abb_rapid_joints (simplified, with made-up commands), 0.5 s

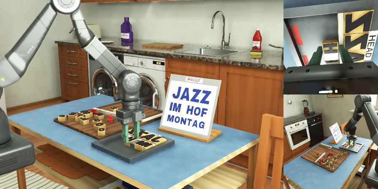R joints 29 51 86 0 43 -119, 480 -303 34, 0 0 -100, 100 0 0, 45. Torso joints 462. Base. Camera -381 -1232 530, 68 69 -25, 71 -71 -1
MoveAbsJ [28.6,50.5,85.9,0.2,43.4,-118.7], v10, fine, tool0;
g_MoveTo 45.1;
Set_torso [461.8];
Set_base [0.0,0.0,0.0];

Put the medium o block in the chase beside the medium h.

MoveAbsJ [28.6,48.2,85.9,0.2,45.8,-118.6], v50, fine, tool0;
Set_base [-0.2,-0.2,0.0];
